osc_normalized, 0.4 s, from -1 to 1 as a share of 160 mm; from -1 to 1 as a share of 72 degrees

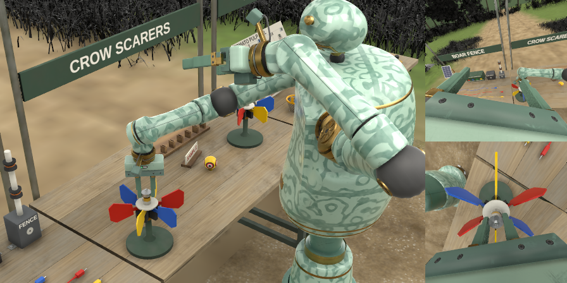R 543 -44 197, 0 0 -100, 99 12 0, 28. L 348 257 736, 84 -45 -32, -55 -73 -42, 110. Base. Camera 299 1385 1221, 3 -86 -51, -100 -3 0

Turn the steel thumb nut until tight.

[-0.002, 0.000, -0.001, 0.000, 0.000, 0.000, 0.25, 0.000, 0.000, 0.000, 0.000, 0.000, 0.000, -1.00, 0.000, 0.000, 0.000]
